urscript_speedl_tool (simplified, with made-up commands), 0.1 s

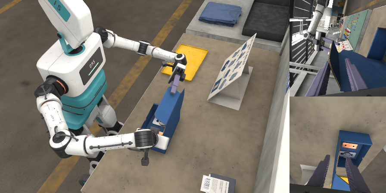R 0 945 625, 21 82 54, -92 -2 39, 41. L 69 938 883, -27 5 -96, -33 93 14, 40. Base. Camera 1187, -5 73 68, 100 7 0

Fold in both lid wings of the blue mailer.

right: speedl(in_tool([0.000, 0.000, 0.000, 0.00, 0.00, 0.00]), a=5)
right: rq_move(173)
left: speedl(in_tool([-0.007, -0.017, -0.171, -0.11, 0.05, 0.00]), a=5)
left: rq_move(175)
set_base([0.000, 0.000, 0.00])
